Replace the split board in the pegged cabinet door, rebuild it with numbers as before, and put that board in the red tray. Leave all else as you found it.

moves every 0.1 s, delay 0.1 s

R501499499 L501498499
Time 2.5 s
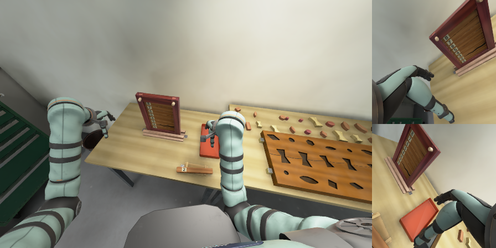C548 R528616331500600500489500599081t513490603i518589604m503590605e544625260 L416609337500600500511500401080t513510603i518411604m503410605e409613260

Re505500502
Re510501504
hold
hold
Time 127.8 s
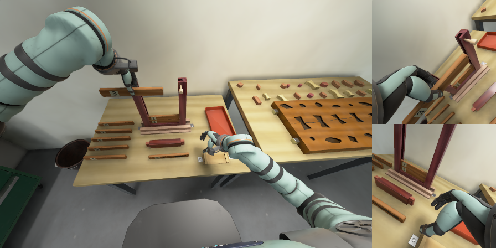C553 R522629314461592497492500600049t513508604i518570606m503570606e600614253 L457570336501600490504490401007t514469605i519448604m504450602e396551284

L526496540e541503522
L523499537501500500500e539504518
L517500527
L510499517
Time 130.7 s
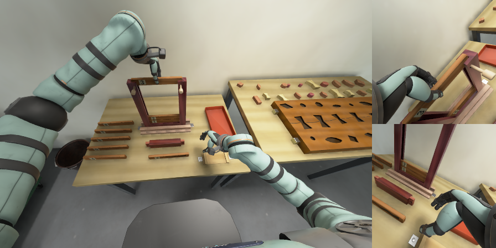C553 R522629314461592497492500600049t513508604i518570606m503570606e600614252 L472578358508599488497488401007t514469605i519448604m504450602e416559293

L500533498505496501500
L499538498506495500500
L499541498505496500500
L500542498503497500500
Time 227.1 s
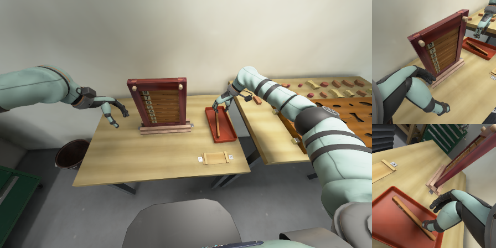C553 R550625363518598497402519503030t513517605i518560605m503560605e593570300 L442593320539587469494469405059t513497604i518425606m504424605e375535255

hold
hold
hold
hold
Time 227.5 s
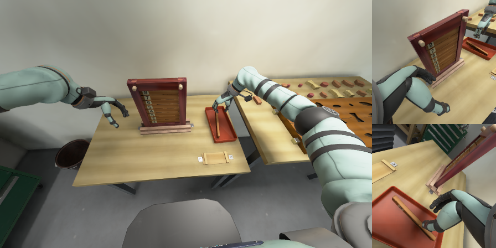C553 R550625363518598497402519503030t513517605i518560605m503560605e593570300 L442593320539587469494469405059t513497604i518425606m504424605e375535255

done
